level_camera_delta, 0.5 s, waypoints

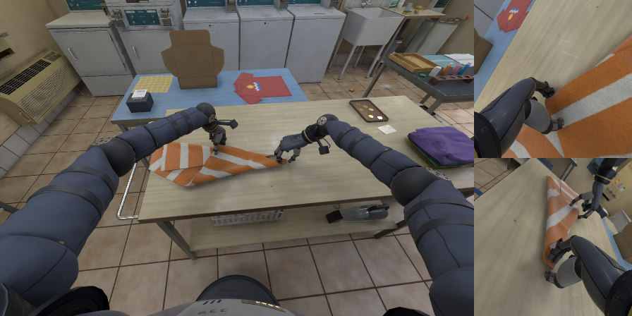R 211 593 485, 1 100 1, -99 0 14, 23, tips 15 28 124, 23 66 125, 6 66 125, -10 40 66, -21 39 59. L -82 586 546, -8 96 -28, -29 -29 -91, 47, tips 15 -16 124, 24 -78 126, 6 -77 125, -10 -40 66, -21 -39 59. Base. Head 3 50. Camera 1471, 0 77 64, 100 0 0

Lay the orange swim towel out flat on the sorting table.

R494500500499500501485t500507500i500491500m500491500r500500499l501500500 L502500506500499500483t500493500i500511500m500510500r500500500l500500500 B500500500
